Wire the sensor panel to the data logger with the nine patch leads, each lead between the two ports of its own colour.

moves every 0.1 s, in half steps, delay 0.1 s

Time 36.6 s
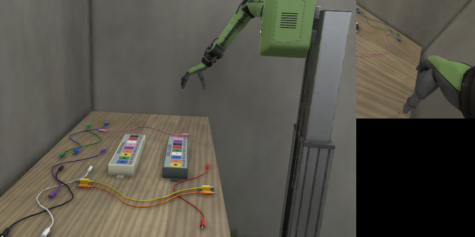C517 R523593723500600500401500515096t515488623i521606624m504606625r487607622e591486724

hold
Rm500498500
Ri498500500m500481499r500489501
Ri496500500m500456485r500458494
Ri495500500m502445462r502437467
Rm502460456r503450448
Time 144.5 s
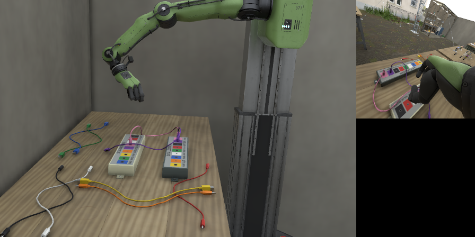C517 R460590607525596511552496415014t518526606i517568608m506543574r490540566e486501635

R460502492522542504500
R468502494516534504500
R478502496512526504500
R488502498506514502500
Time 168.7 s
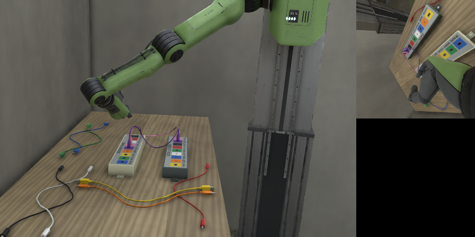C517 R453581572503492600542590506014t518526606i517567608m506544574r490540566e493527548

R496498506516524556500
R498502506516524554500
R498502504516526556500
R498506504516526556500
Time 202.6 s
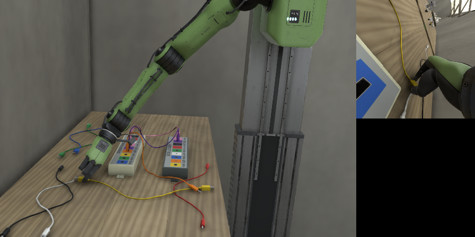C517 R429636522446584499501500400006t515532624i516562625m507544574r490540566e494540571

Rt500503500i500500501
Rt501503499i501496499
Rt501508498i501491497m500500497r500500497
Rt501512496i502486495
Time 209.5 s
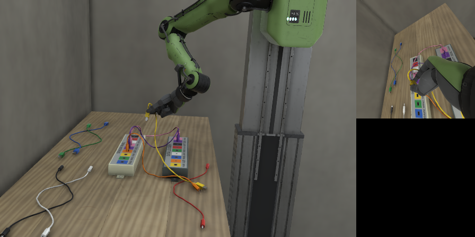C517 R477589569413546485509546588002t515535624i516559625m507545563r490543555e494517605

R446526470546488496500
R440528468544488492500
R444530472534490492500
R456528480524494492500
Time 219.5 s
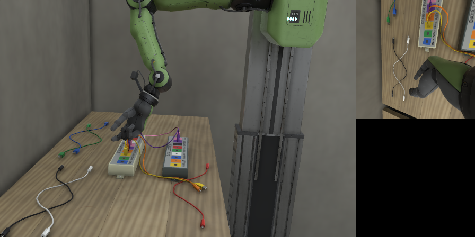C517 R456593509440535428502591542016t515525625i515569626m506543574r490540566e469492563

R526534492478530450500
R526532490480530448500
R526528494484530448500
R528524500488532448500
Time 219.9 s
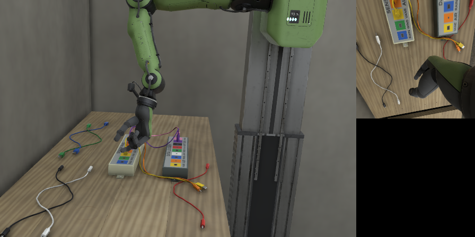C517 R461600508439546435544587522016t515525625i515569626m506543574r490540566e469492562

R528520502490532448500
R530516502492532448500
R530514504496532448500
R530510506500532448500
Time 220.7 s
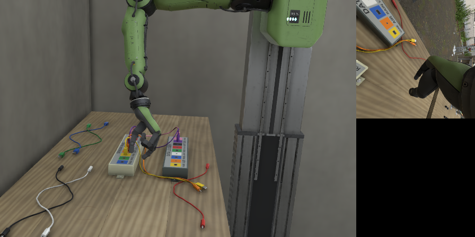C517 R475607511464584459593531481016t515525625i515569626m506543574r490540566e469492562

R526484516516530448500
R524480518520528448500
R520474520522528448500
R516468522524526450500
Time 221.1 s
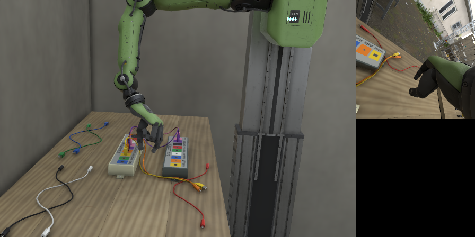C517 R481603515493597476592497461016t515525625i515569626m506543574r490540566e469492562

R512462524528526450500
R506456526530524452500
R496452528534524454500
R482448530536524456500
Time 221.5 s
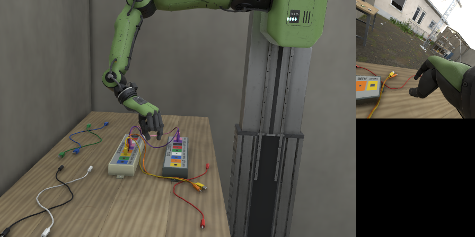C517 R484595521526596494577475442016t515525625i515569626m506543574r490540566e469492562

R466444534540524460500
R442444542542528466500
R424450555540532474500
R431476583530540482500
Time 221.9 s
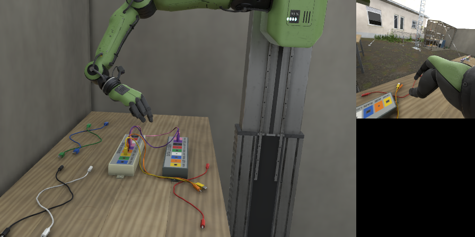C517 R475583530553584513556477420016t515525625i515569626m506543574r490540566e469492563

R449508610522544488500
R471528628516546494500
R487532632512544494500
R499530630512544494500
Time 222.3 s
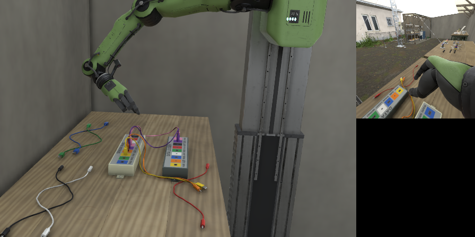C517 R466584554564577505525486404016t515525625i515569626m506543574r490540566e473499577

R507526628514542492500
R513518620516540492500
R513512604514536490500
R511510570508532490500
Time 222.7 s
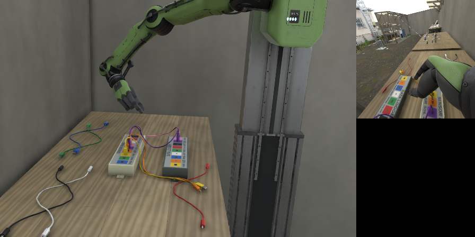C517 R468589580568573492493496400016t515525625i515569626m506543574r490540566e482507594

R508510534500526492500
R504508510498514496500
hold
hold
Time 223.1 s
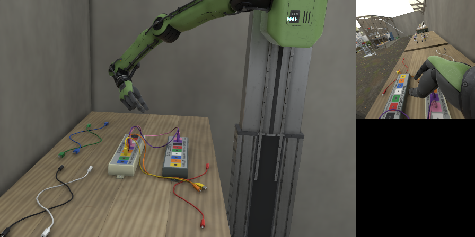C517 R469591587569570481477497403016t515525625i515569626m506543574r490540566e489514600

hold
hold
B505500503
B513500509
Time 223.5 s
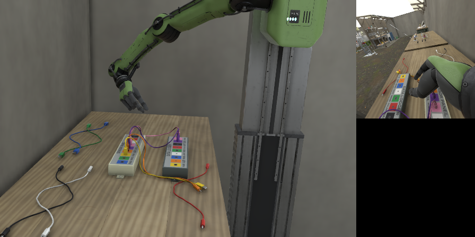C517 R469591587569570482477497403016t515525625i515569626m506543574r490540566e488514600

B522500515
B531501521
B540501527
B547501531
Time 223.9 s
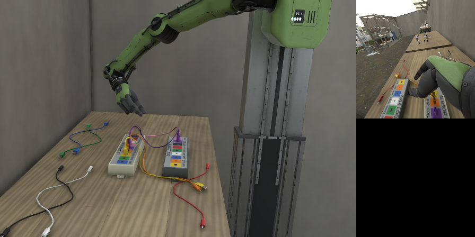C517 R468591570570570485482497402016t515525625i515569626m506543574r490540566e487514586

R502498496 B553502535
B559502540
B563503542
B566503544
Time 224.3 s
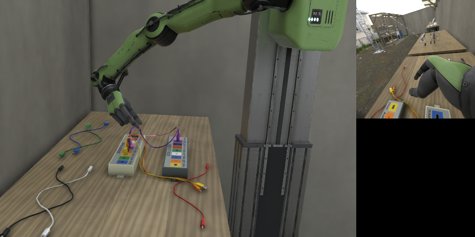C517 R470591531572569493493497400016t515525625i515569626m506543574r490540566e486514552

B568503544
B569503544
B569503545
B567503544
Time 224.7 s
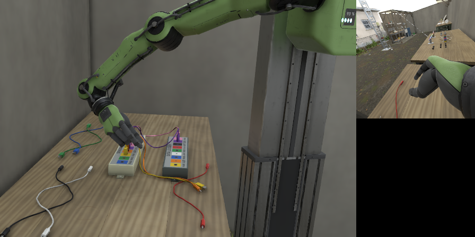C517 R478591484572569504508497400016t515525625i515569626m506543574r490540566e491514507

B563503541
B558502538
B553502534
B547502531
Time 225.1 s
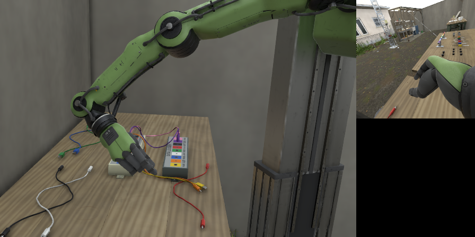C517 R490591442571570513520498402016t515525625i515569626m506543574r490540566e501514466

B540501526
B532501519
B523501515
R498500506 B514501510
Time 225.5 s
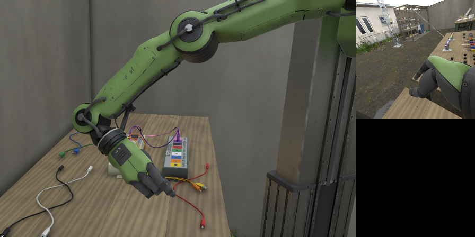C517 R501591418570570518527498404016t515525625i515569626m506543574r490540566e510514441

B505501502
B500500495
B499500486
B500500476
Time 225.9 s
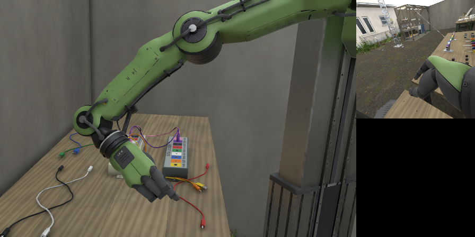C517 R501591417570570518527497404016t515525625i515569626m506543574r490540566e512514437

R500500500 B500501466
B500501456
B500501447
R500500504 B500501440
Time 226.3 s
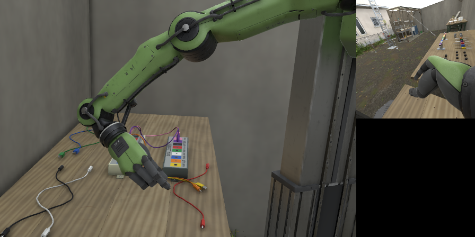C517 R497591431571570510516498401016t515525625i515569626m506543574r490540566e510514448

R500500504 B499501434
B499501429
B500501425
B500501422
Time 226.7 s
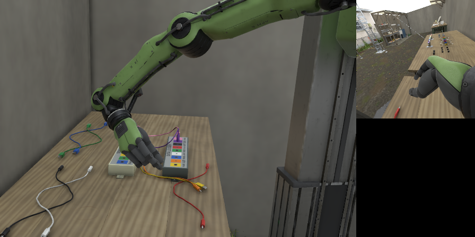C517 R492591458572570495495497400016t515525625i515569626m506543574r490540566e509514470

B500501420
R500500502500502500500 B500501421
B500501422
B500501424
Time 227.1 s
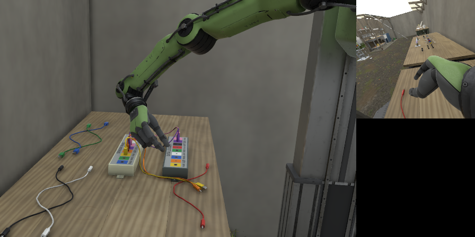C517 R495591489568570477470497404016t515525625i515569626m506543574r490540566e514514497

R502498498 B500501428
B501501434
B501501441
B500501448
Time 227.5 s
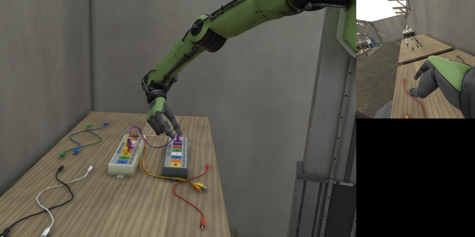C517 R503591515562569463451497413016t515525625i515569626m506543574r490540566e524514520

B500501456
R500500498 B500501465
B501501475
B501501485
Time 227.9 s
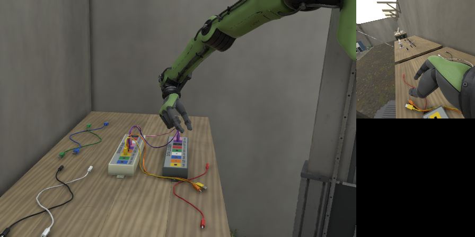C517 R510591530557569455440497420016t515525625i515569626m506543574r490540566e532514533

R498498496500498500500 B501501494
hold
R500500498
hold
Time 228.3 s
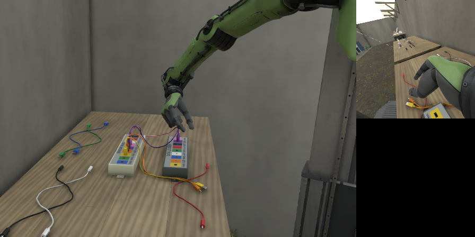C517 R511591531556570455439497420016t515525625i515569626m506543574r490540566e534514535

hold
hold
R504524500502510504500 B500500500
R506550500506518506500
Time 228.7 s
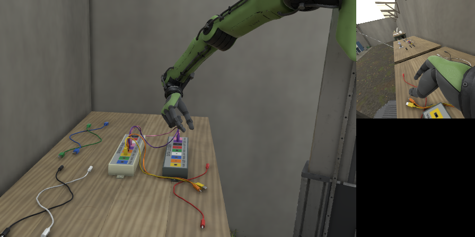C517 R511591531555570455439497421016t515525625i515569626m506543574r490540566e534514535

R508568502508524508500
R506572502510526510500
R504564502510522508500
R500548500508516506500
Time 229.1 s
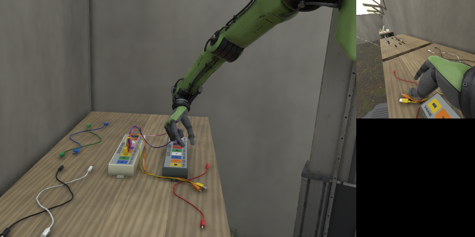C517 R512606531543576450426497433016t515525625i515569626m506543574r490540566e540522533

R500526500506510502500
hold
hold
hold
hold
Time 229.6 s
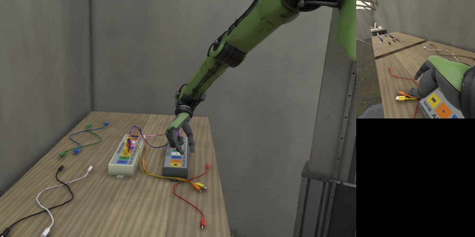C517 R512611531539578450422499438016t515525625i515569626m506543574r490540566e542526532

hold
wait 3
R508502494500494502500
R516508486500490504500
R524512480502486504500
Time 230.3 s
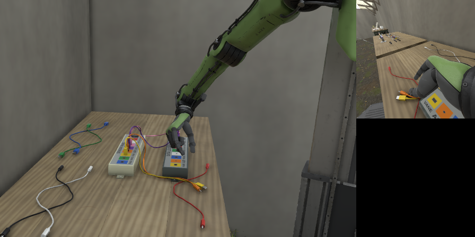C517 R513611530539578452424498435016t515525625i515569626m506543574r490540566e542526533

R530514478504484504500
R532516476504484506500
R536518472504486506500
R538524470504490506500
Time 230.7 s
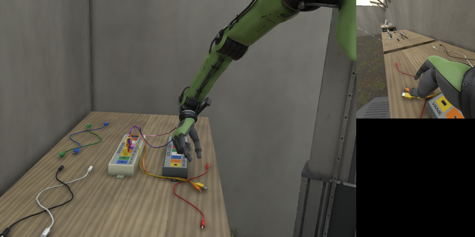C517 R519615525541581458432497427016t515525625i515569626m506543574r490540566e544521536

R540532470506494508500
R540542472510500508500
R536550474510506508500
R528550480510510508500
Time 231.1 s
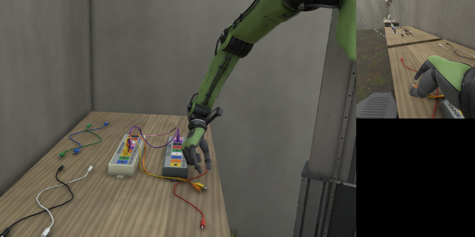C517 R528623519538585464434498425016t515525625i515569626m506543574r490540566e548519539

R518546486508512506500
R508538494506512504500
R504530498506510502500
R502528498506510502500
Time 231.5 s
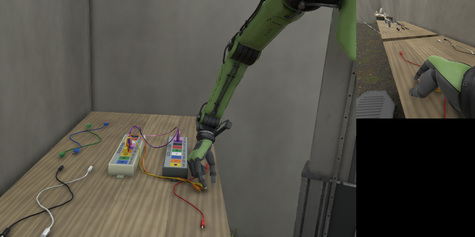C517 R531632516532588466428499431016t515525625i515569626m506543574r490540566e554525538

R502526498504510502500
R502514500
R500504500
hold
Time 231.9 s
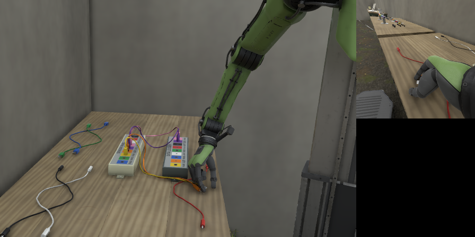C517 R531636516529589466424500435016t515525625i515569626m506543574r490540566e557529536

hold
R500502504
R500502510t499499500
R502502518500502500500
R502500524500504500500t498498499
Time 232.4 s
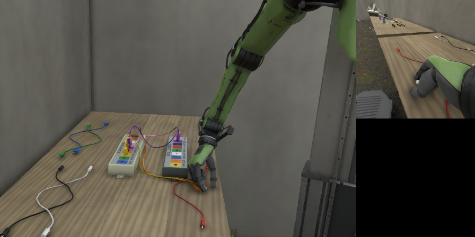C517 R531637517529590466424500435015t516526625i515569626m506544574r490540566e557529535

R502502528
R504502530500504500500t497498500
R504500532502504500500
R502500534502504500500i499499499
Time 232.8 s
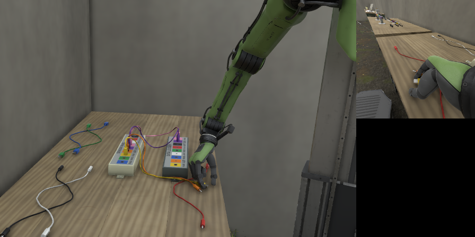C517 R532637523528589465422499437016t516525624i515569626m506544574r490540566e557532534

R500502534502506500500
R500502532502506500500
R502500528502506502500
R502498520t499503500i501497500
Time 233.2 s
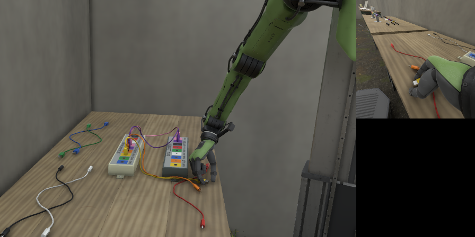C517 R532637530526590465420500441015t516526624i515568625m506544574r490540566e558534532

R500488508500498500500t500510498i502491498m500500497r500500498
R498476498498490498500t499498500i500501500m499500500r500500501
R496458488496480496500t500496501i499504501m500500501r500500501
R496446482494476496500m500500502
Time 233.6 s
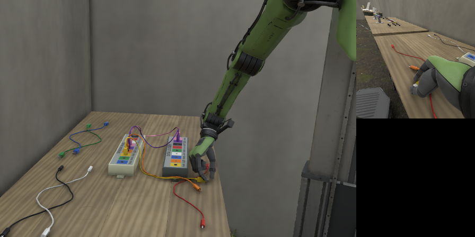C517 R532633531528589465422500437010t515529624i516565624m506543573r490540565e557533533

R498462488496484498500
R500486494t500499500
R502498498498500500500
hold
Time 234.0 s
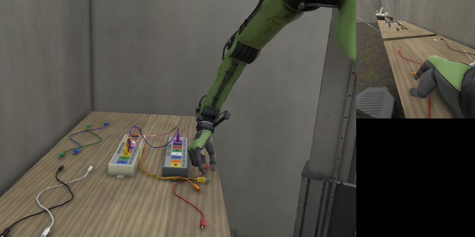C517 R531627529533588466429500430016t515525625i515569625m506543574r490540566e554524538

R500498500500500500500
hold
R500500500
hold
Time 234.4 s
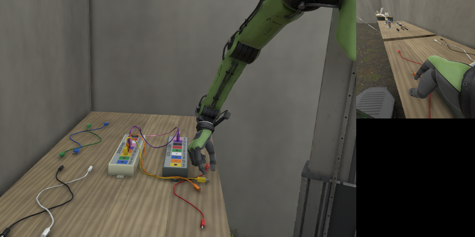C517 R531627529533588466429500430017t515525625i515569625m506543574r490540566e554524538

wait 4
Rt500499500i500502500
R502500500t500491502i499511502
Rt500479501i499524501
Rt500470499i500530499
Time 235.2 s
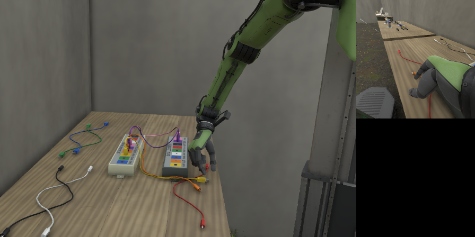C517 R531627529533588466429500430021t515522625i515572626m506544574r490540566e554524538

Rt500473497i501525497
Rt500483497i501513497
hold
hold
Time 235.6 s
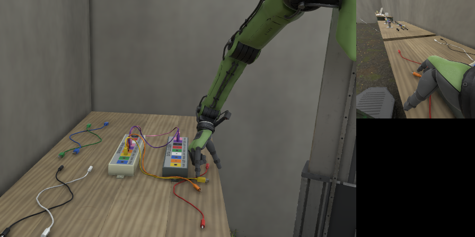C517 R532627529533588466429500430068t515490624i515604624m506544574r490540566e554524538

hold
R500470498494490498500t500513502i500492502
R500440498488482494500t500516500i500489502
R498420500480478490500t500514497i500488501
